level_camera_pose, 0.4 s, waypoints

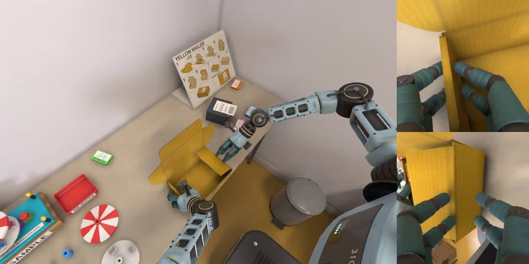R 130 728 412, -56 74 -37, 52 66 55, 32, tips 19 -24 131, 19 24 131, -19 24 131, -19 -18 130. L -59 774 269, -47 67 56, 82 11 56, 4, tips 19 -5 126, 19 -26 130, -19 -16 131, -19 3 128. Base. Camera 1595, 2 80 60, 100 -3 0
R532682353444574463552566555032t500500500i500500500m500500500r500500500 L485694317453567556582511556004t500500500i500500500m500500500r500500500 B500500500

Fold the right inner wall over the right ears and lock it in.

R528685349458588481563544564033i500501500r500476502 L486695318453568557583511555000t499489492i500526491m500535480r500474482
